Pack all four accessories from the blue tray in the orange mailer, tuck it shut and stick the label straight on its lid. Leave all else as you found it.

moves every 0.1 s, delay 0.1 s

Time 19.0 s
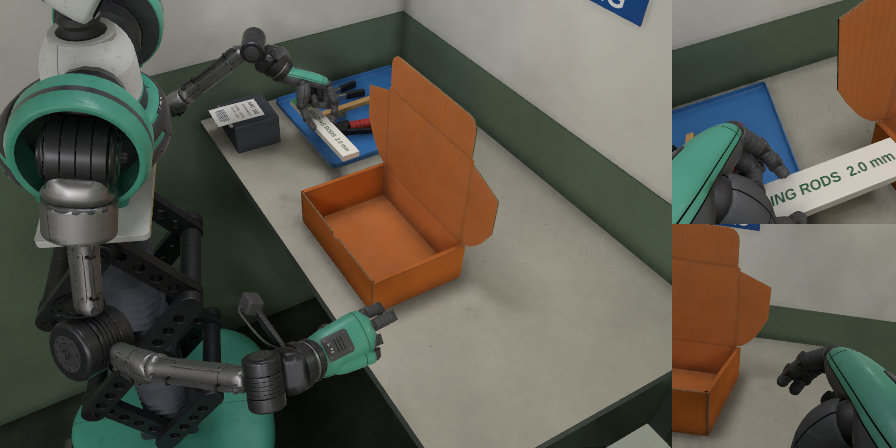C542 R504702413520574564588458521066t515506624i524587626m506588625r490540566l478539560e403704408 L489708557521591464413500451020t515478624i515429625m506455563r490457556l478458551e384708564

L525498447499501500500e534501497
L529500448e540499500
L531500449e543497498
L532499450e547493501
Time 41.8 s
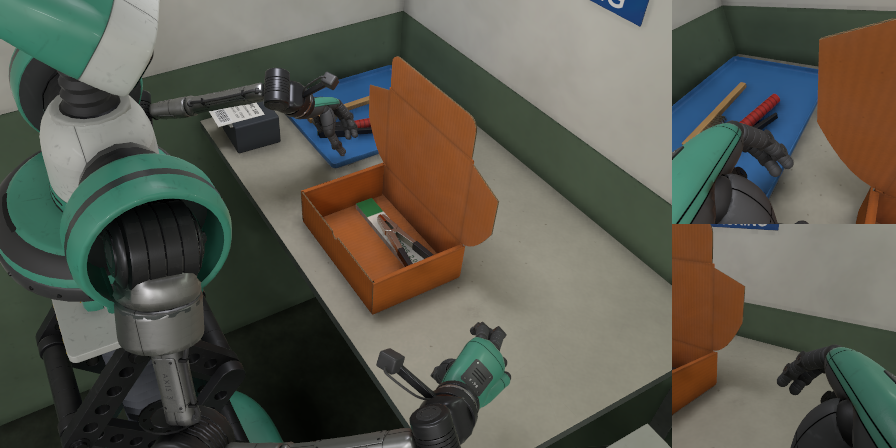C542 R542702400498574567576458549066t515506624i524587626m506588625r490540566l478539560e448704363 L501710547544588484473496404050t515486624i524421626m507420625r490460567l479461559e390689542

L498509553501479503500r500500499
L499508554502479503500
L499508553502480503500e520496502
L499509550502481503500e521495502
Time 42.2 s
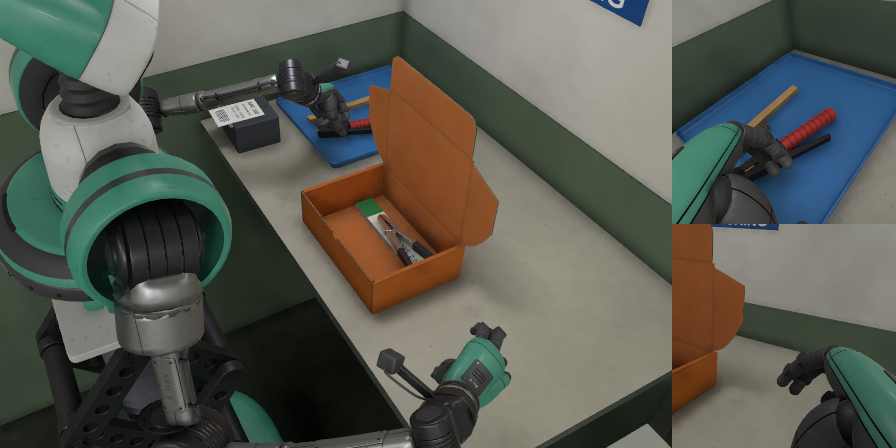C542 R542702400498574567576458549066t515506624i524587626m506588625r490540566l478539560e448704363 L500714569543590498502497400051t515486624i524421626m506420625r490460566l479461559e395689542

L499507545502483503500e522495501
L500506533502486502500e519497500
L500503521501491501500
L500502509
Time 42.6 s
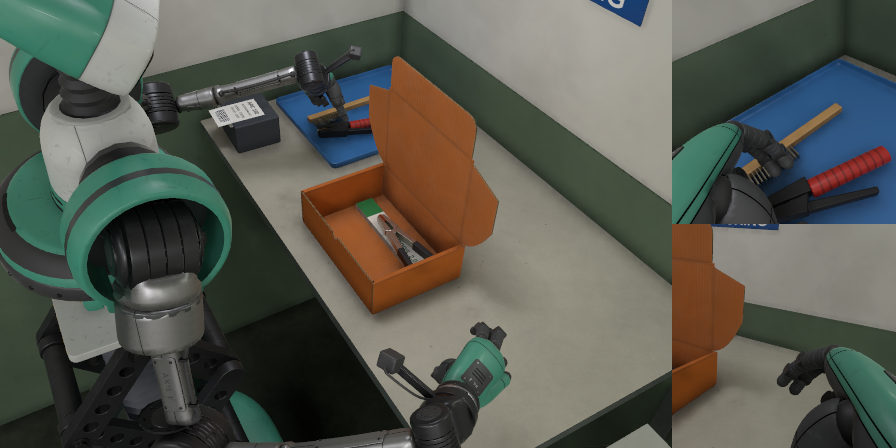C542 R542702400498574567576458549066t515506624i524587626m506588625r490540566l478539560e448704363 L499717586539592508523499403051t515486624i524421626m506420625r490460566l479461559e403687543

L500499503
hold
hold
L500505499
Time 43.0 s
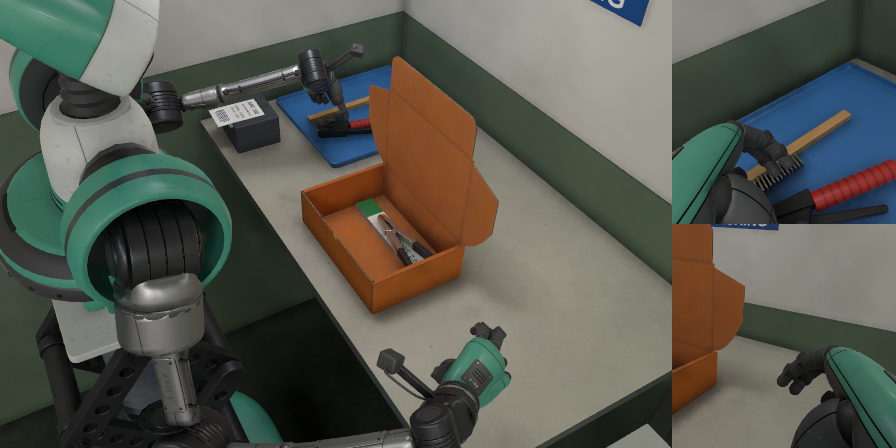C542 R542702400498574567576458549066t515506624i524587626m506588625r490540566l478539560e448704363 L499718590538592511528500404051t515486624i524421626m506420625r490460566l479461559e405686543

L500512499
L500520499
L499523500
L499523500
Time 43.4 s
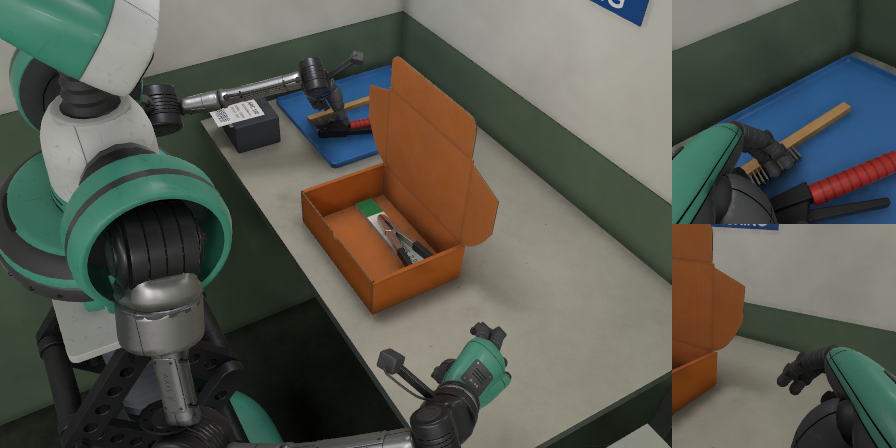C542 R542702400498574567576458549066t515506624i524587626m506588625r490540566l478539560e448704363 L499723590538592511528500404051t515486624i524421626m506420625r490460566l479461559e405688542

L500520500
L500515500
L500509500
hold
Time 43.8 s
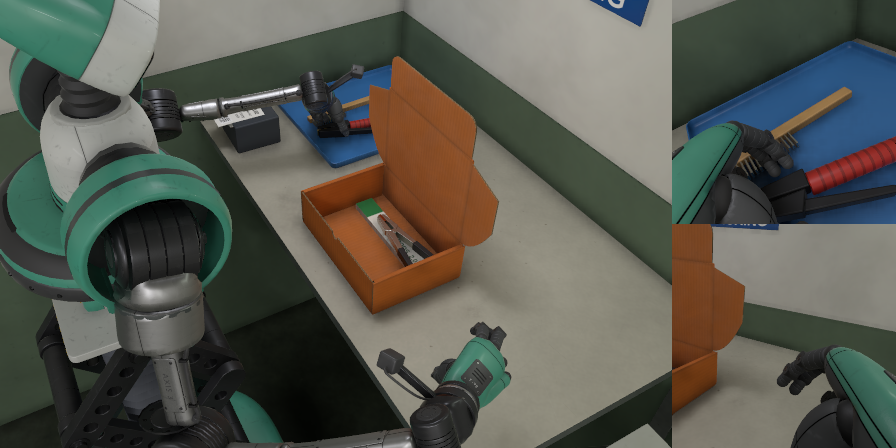C542 R542702400498574567576458549066t515506624i524587626m506588625r490540566l478539560e448704363 L499730590538592511528500404051t515486624i524421626m506420625r490460566l479461559e404689540

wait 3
L500500500t500497500i500503500m500503500
Lt500495500i500505500m500505500
Lt500495500i500505500m500505500
Lt500495500i500506500m500505500
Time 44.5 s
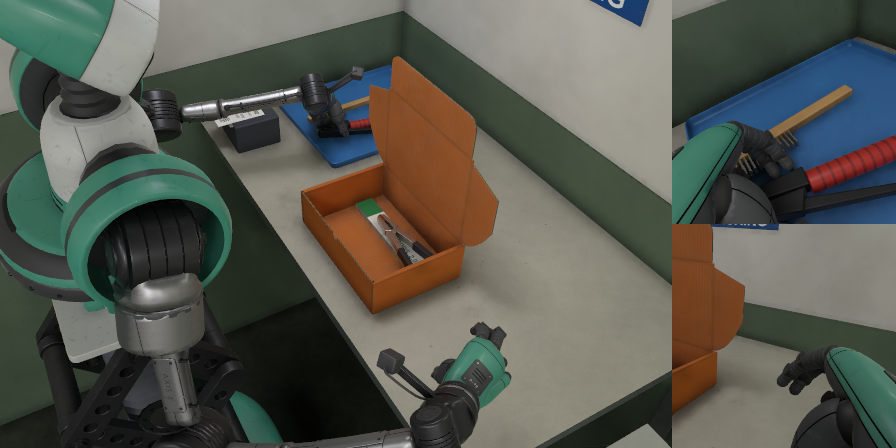C542 R542702400498574567576458549066t515506624i524587626m506588625r490540566l478539560e448704363 L499731590538592511528500404046t515484624i524423626m506423625r490460566l479461559e404690540

Lt500496500i500506500m500505500
Lt500496500i500501500m500505500
Lt500499500m500505500
Lt500501500m500505500
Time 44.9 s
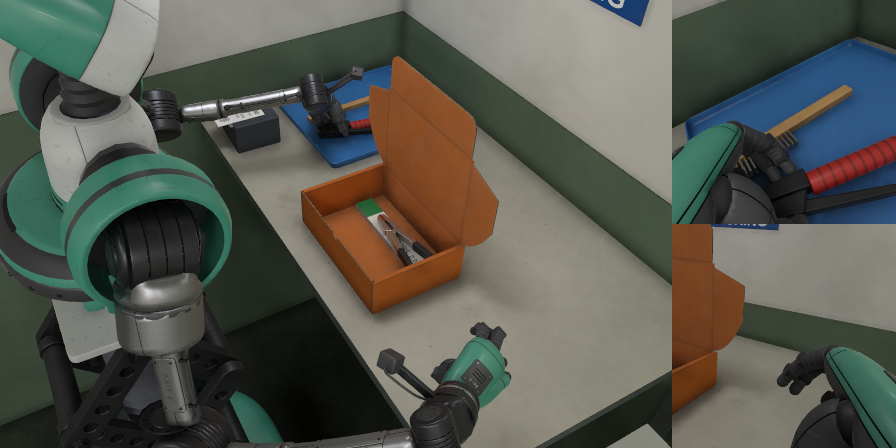C542 R542702400498574567576458549066t515506624i524587626m506588625r490540566l478539560e448704363 L499731590538592511528500404036t515480625i524428626m506429625r490460566l479461559e404690540

Lt501486497i499509498m500506498r500500499l500500499
Lt502471492i498517496m500511495r500500497l501500497
Lt504460485i498520494m499516493
Lt504462486m499516493r500500497l501499497
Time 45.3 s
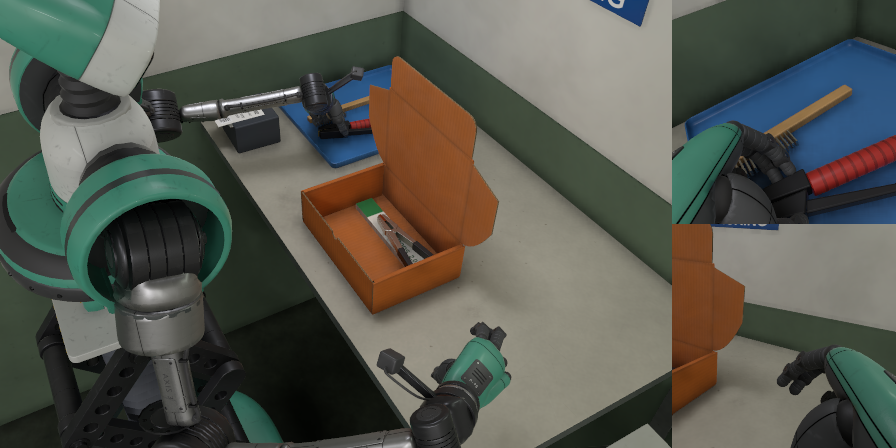C542 R542702400498574567576458549066t515506624i524587626m506588625r490540566l478539560e448704363 L499731590538592511528500404033t515479624i524430625m506431625r490460565l479461558e404690540

Li498520494m499517493r500500497l501500498
Ll500500498
Lr500500497l500500498
hold
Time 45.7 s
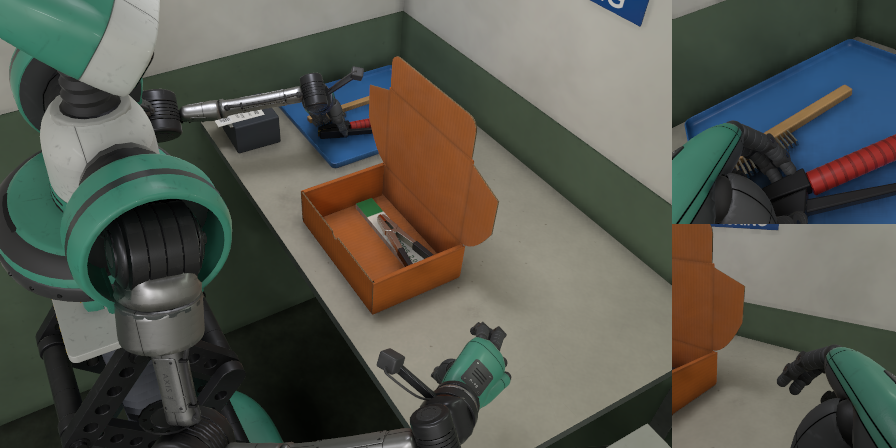C542 R542702400498574567576458549066t515506624i524587626m506588625r490540566l478539560e448704363 L499731590538592511528500404032t515478624i524430625m506431625r490460560l479461554e404690540

L500496500r500499497l500499498
L500491500
L499482500
L498472499r499499498l500499499
L494464499500501500500e494491510
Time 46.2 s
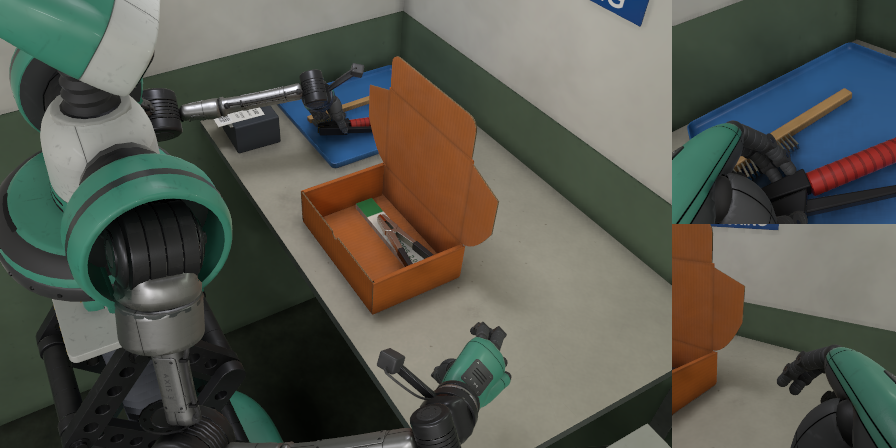C542 R542702400498574567576458549066t515506624i524587626m506588625r490540566l478539560e448704363 L499728590537592511528500404032t515478624i524430625m506431625r490459558l479460552e404689540

L488461498500504500500e486489512
L477464497500507500500r500498499l500499499e472489514
L466469494500511500500
L458475491500514500500
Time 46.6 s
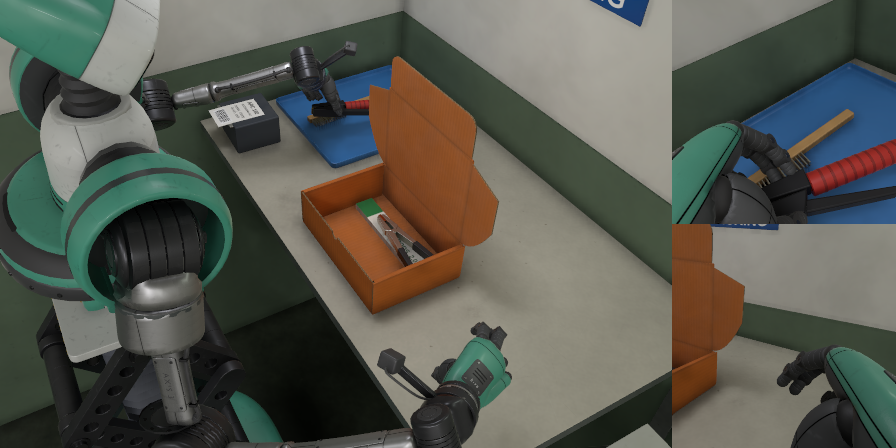C542 R542702400498574567576458549066t515506624i524587626m506588625r490540566l478539560e448704363 L495714589538592509524500403032t515478624i524430625m506431625r490458556l478459551e399686545

L455479486500517500500
L458483479500518500500
L466487473500520500500
L478491466499520501500
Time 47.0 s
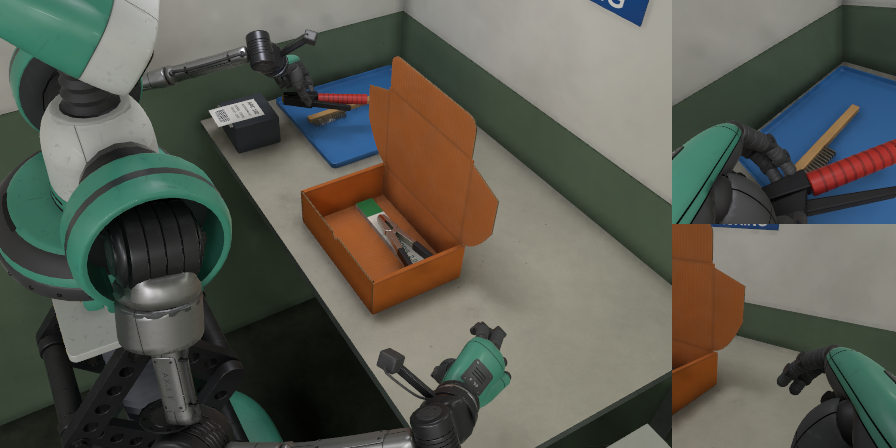C542 R542702401498574567576458549066t515506624i524587626m506588625r490540566l478539560e448704363 L478705584539592501503500400032t515478624i524430625m506431625r490457556l478458551e376679549

L490494460499520501500e471483499
L501496455499520500500e485489500
L510499451500519500500e496496501
L517501450500518500500e508504502
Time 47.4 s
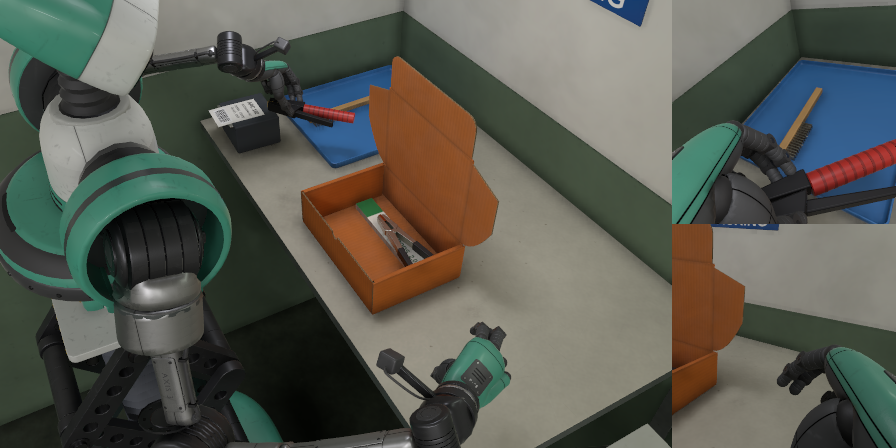C542 R542702400498574567576458549066t515506624i524587626m506588625r490540566l478539560e448704363 L472703568538592490476500403032t515478624i524430625m506431625r490457556l478458551e363671548

L522502449500517500500e516510501
L524503450499517499500
L525503449499516499500
L525504450499516500500
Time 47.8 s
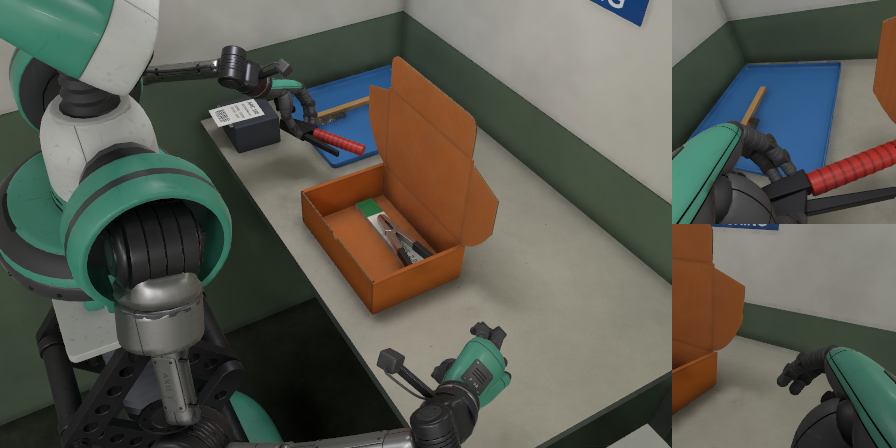C542 R542701400498574567576458549066t515506624i524587626m506588625r490540566l478539560e448704363 L480703548534592482453500412032t515478624i524430625m506431625r490457556l478458551e368675549

L525503449500516500500
L525503450500516499500
L525503449499516499500
L525504450499516500500
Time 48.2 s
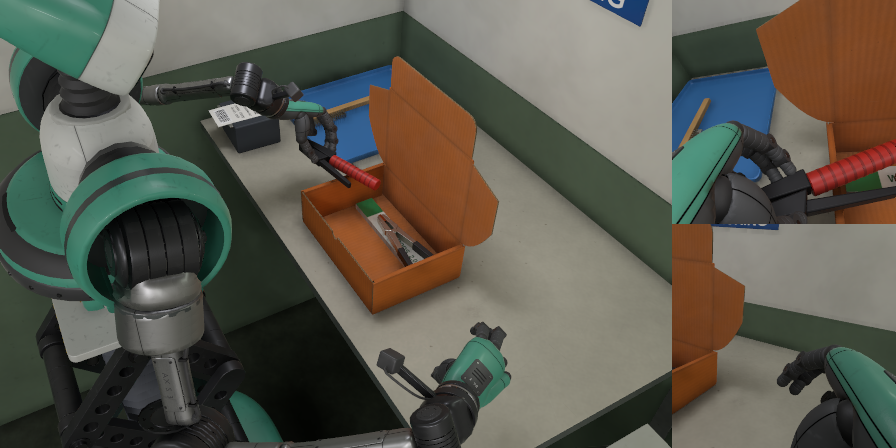C542 R542702400498574567576458549066t515506624i524587626m506588625r490540566l478539560e448704363 L490705527529592475435500424032t515478624i524430625m506431625r490457556l478458551e381684545

L526503450500516500500
L525503451500516499500e535512488
L523503453499515499500e532509488
L519503461499512500500
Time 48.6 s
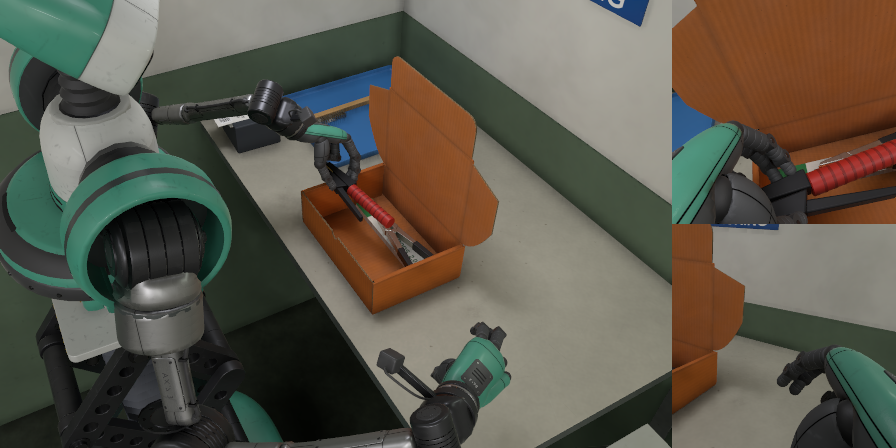C542 R542702400498574567576458549066t515506624i524587626m506588625r490540566l478539560e448704363 L501707507523592469420500441032t515478624i524430625m506431625r490457556l478458551e395691540

L514501472499509500500
L508500484500506499500
L503499493
hold
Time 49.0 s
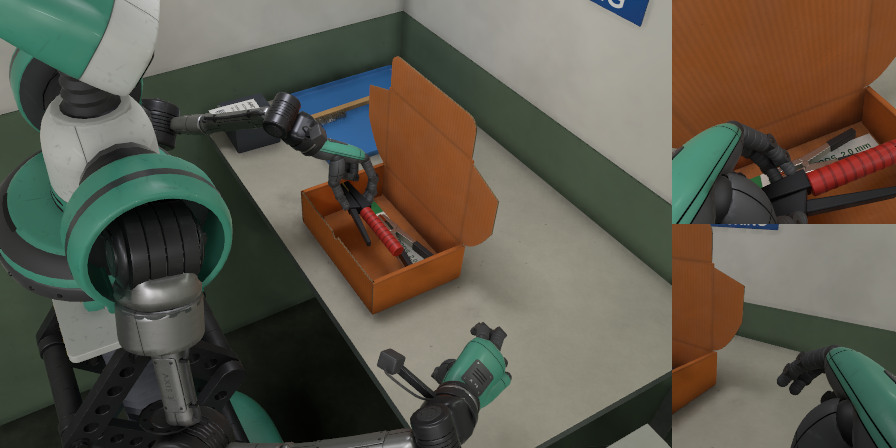C542 R542702400498574567576458549066t515506624i524587626m506588625r490540566l478539560e448704363 L507708494518592466412500452032t515478624i524430625m506431625r490457556l478458551e404693536

hold
hold
L500505500499500500500
L500512500
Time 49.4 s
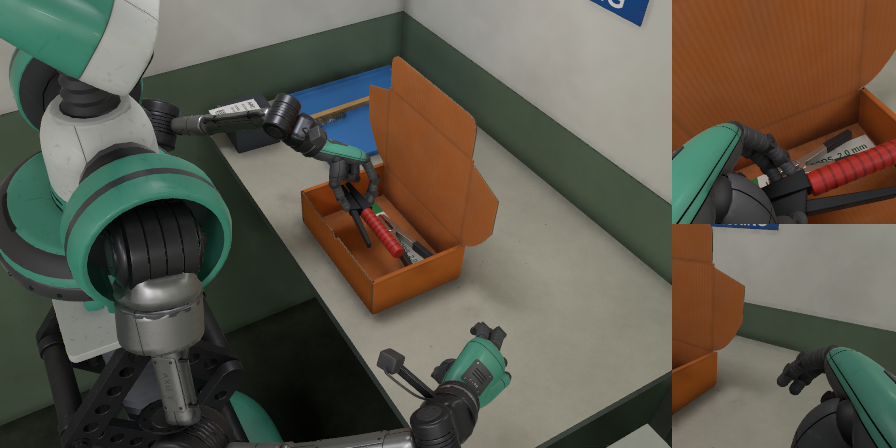C542 R542702400498574567576458549066t515506624i524587626m506588625r490540566l478539560e448704363 L507708494519592466412500453032t515478624i524430625m506431625r490457556l478458551e404693536

L500523500
L500530500
L500536500
L500537500
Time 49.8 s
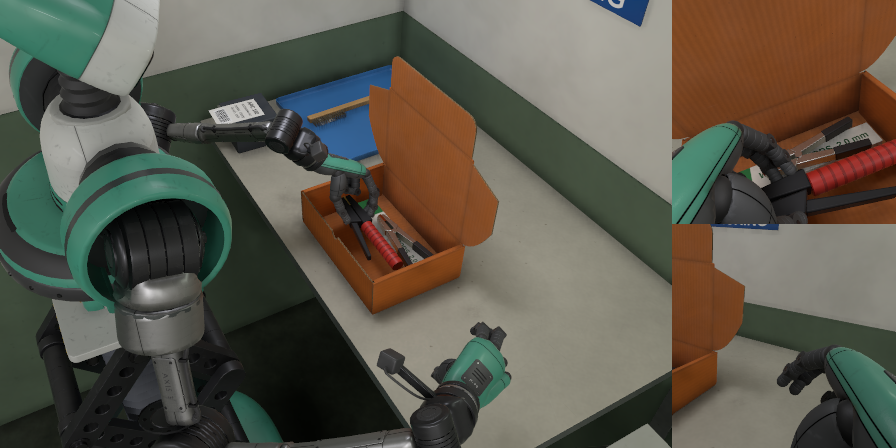C542 R542702400498574567576458549066t515506624i524587626m506588625r490540566l478539560e448704363 L507718494518592465412500453032t515478624i524430625m506431625r490457556l478458551e401694535

L499532500
L499524500
L500515500
L500508500e500499501
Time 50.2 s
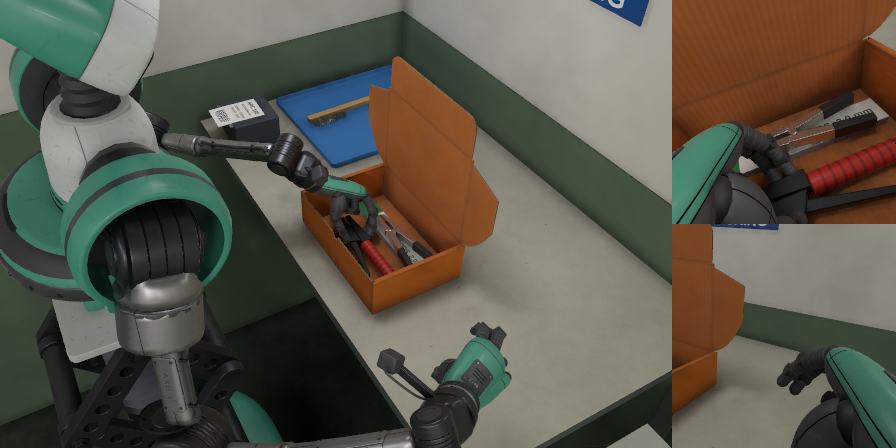C542 R542702400498574567576458549066t515506624i524587626m506588625r490540566l478539560e448704363 L507730494518592465412500453032t515478624i524430625m506431625r490457556l478458551e397697532

L500503500
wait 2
L500500500t502480495i498511497m500509497
L500498500t500499500i500501500m500501500
L500493500t500501500i500499500m500499500
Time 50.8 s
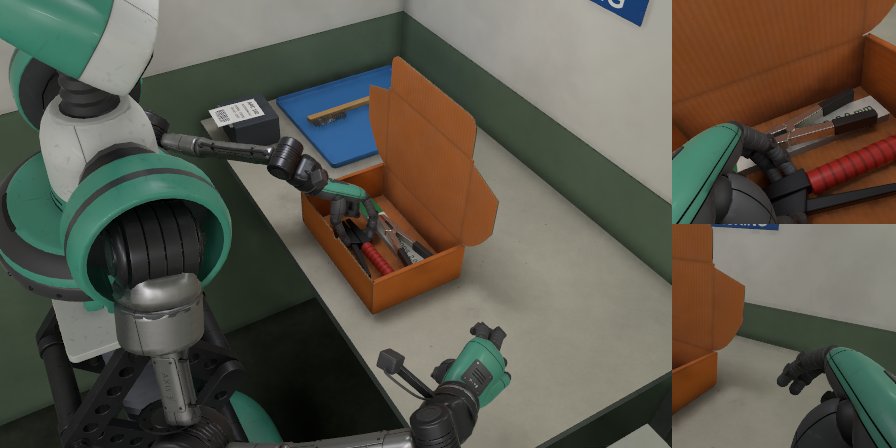C542 R542702400498574567576458549066t515506624i524587626m506588625r490540566l478539560e448704363 L507731494519592465412500453032t515478624i524430625m506431625r490457556l478458551e397696533

L499487500t500501500i500498500m500498500
L500477500t500501500i500498500m500498500
L499470500t500503500i500497500m500497500r500501501l500500501
L497463499t500506500i500493500m500493500r500502504l501502503
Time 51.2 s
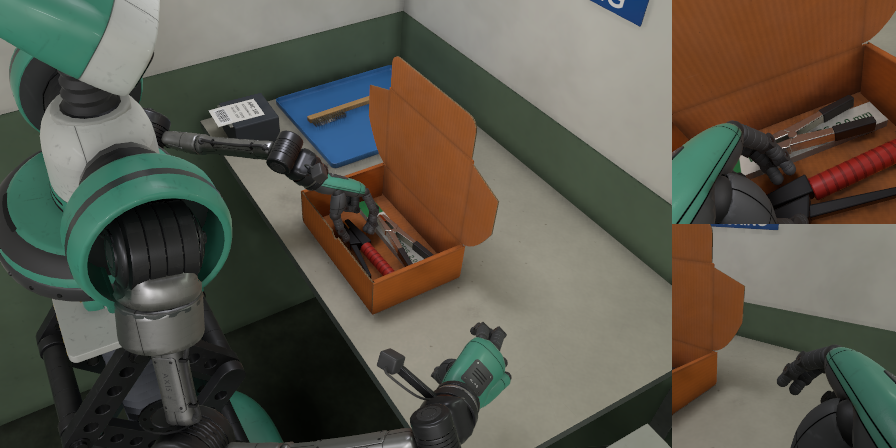C542 R542702400498574567576458549066t515506624i524587626m506588625r490540566l478539560e448704363 L507726494519592465412500453036t515480625i524428625m506429625r490457556l478458551e398696534

L495460497t500504500i500495500r500501503l501502506
L492460495r500501506l500501503
L489465494l501502503
L489473495r500500504l501501503
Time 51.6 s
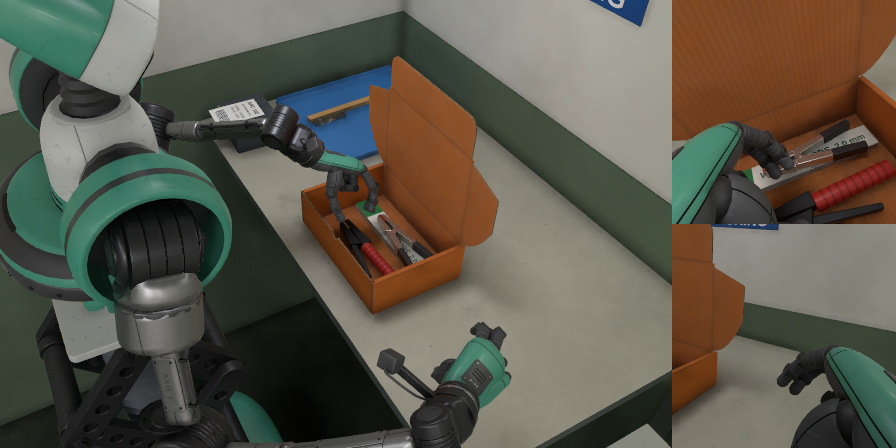C542 R542702400498574567576458549066t515506624i524587626m506588625r490540566l478539560e448704363 L506713493519592465412500453047t515485625i524422625m506423625r490459559l479460555e401694535

L490483495r500500502l501501503
L495491497t500499500r500500502
L498497499l500500502
Lr500500502l500500501
